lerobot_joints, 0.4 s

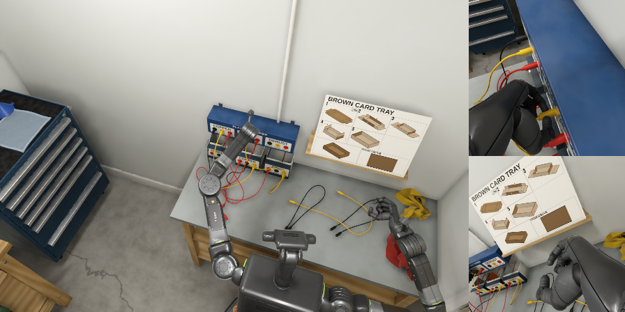R joints 147 89 -97 123 -77 55 -93, 423 -262 371, 31 85 -42, 94 -35 -1, 9, tips 17 29 106, 18 64 108, 6 43 74, -10 40 66, -22 39 59. L joints 121 33 -101 53 84 -87 121, 697 321 229, 43 -37 -82, -2 -91 41, 0, tips 16 -35 106, 18 -57 108, 6 -45 62, -10 -44 56, -22 -42 51. Torso joints 196. Base. Camera -365 38 1602, 56 19 -81, 31 -95 -1
{"right_j1.pos": 147.0, "right_j2.pos": 89.3, "right_j3.pos": -96.7, "right_j4.pos": 123.5, "right_j5.pos": -77.3, "right_j6.pos": 54.7, "right_j7.pos": -92.7, "right_grip.pos": 10, "right_thumb_x.pos": 17.4, "right_thumb_y.pos": 29.5, "right_thumb_z.pos": 106.5, "right_index_x.pos": 17.5, "right_index_y.pos": 64.4, "right_index_z.pos": 108.0, "right_middle_x.pos": 6.3, "right_middle_y.pos": 43.5, "right_middle_z.pos": 74.1, "right_ring_x.pos": -10.0, "right_ring_y.pos": 40.0, "right_ring_z.pos": 65.9, "right_little_x.pos": -21.7, "right_little_y.pos": 38.7, "right_little_z.pos": 59.4, "left_j1.pos": 120.9, "left_j2.pos": 32.5, "left_j3.pos": -101.3, "left_j4.pos": 53.5, "left_j5.pos": 83.6, "left_j6.pos": -87.3, "left_j7.pos": 121.0, "left_grip.pos": 0, "left_thumb_x.pos": 16.4, "left_thumb_y.pos": -35.3, "left_thumb_z.pos": 105.6, "left_index_x.pos": 18.5, "left_index_y.pos": -56.5, "left_index_z.pos": 107.9, "left_middle_x.pos": 6.3, "left_middle_y.pos": -44.8, "left_middle_z.pos": 62.2, "left_ring_x.pos": -10.4, "left_ring_y.pos": -43.6, "left_ring_z.pos": 55.8, "left_little_x.pos": -22.0, "left_little_y.pos": -41.9, "left_little_z.pos": 50.8, "t1.pos": 195.9, "forward.pos": 0.0, "left.pos": 0.0, "turn_left.pos": 0.0}

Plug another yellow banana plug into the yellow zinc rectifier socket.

{"right_j1.pos": 146.9, "right_j2.pos": 89.1, "right_j3.pos": -96.8, "right_j4.pos": 123.3, "right_j5.pos": -77.3, "right_j6.pos": 54.5, "right_j7.pos": -92.7, "right_grip.pos": 10, "right_thumb_x.pos": 17.4, "right_thumb_y.pos": 29.4, "right_thumb_z.pos": 106.5, "right_index_x.pos": 17.7, "right_index_y.pos": 64.8, "right_index_z.pos": 107.6, "right_middle_x.pos": 6.2, "right_middle_y.pos": 43.5, "right_middle_z.pos": 74.2, "right_ring_x.pos": -10.1, "right_ring_y.pos": 39.9, "right_ring_z.pos": 65.8, "right_little_x.pos": -21.5, "right_little_y.pos": 38.7, "right_little_z.pos": 59.4, "left_j1.pos": 120.3, "left_j2.pos": 30.8, "left_j3.pos": -101.1, "left_j4.pos": 50.1, "left_j5.pos": 83.6, "left_j6.pos": -86.7, "left_j7.pos": 119.4, "left_grip.pos": 0, "left_thumb_x.pos": 21.0, "left_thumb_y.pos": -58.2, "left_thumb_z.pos": 91.6, "left_index_x.pos": 23.5, "left_index_y.pos": -35.5, "left_index_z.pos": 91.4, "left_middle_x.pos": 6.3, "left_middle_y.pos": -44.8, "left_middle_z.pos": 61.8, "left_ring_x.pos": -10.6, "left_ring_y.pos": -43.8, "left_ring_z.pos": 55.9, "left_little_x.pos": -21.9, "left_little_y.pos": -42.0, "left_little_z.pos": 50.5, "t1.pos": 195.8, "forward.pos": 0.0, "left.pos": 0.0, "turn_left.pos": 0.0}
